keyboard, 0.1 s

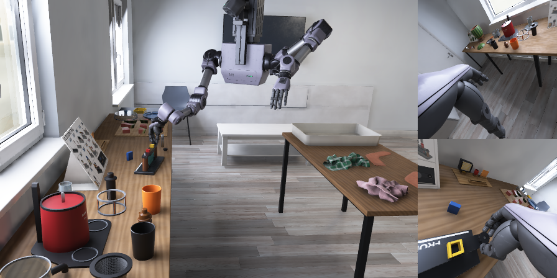R -300 620 2064, 1 100 0, -63 0 77, 23, tips 12 28 124, 22 67 126, 5 65 125, -12 43 55, -28 40 51. L 350 337 1810, 0 100 0, 41 0 91, 96, tips 15 12 123, 26 -105 124, 5 -106 125, -16 -106 122, -40 -102 103. Base. Camera 743, 1 28 96, 100 -3 0

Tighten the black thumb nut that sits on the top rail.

R> q11 z13 thumb 1 1 0 index 1 1 -1 middle 0 2 -1 ring 0 -2 3 little 0 0 2
